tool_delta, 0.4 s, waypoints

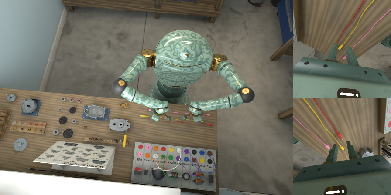R 54 1386 351, -24 97 -7, -36 -16 -92, 30. L 356 1385 339, 21 97 -11, -18 15 97, 30. Base. Camera 1477, 0 94 34, 100 -1 0

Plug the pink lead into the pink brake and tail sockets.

R497420519504460463500 L413543541495459537500 B500500500
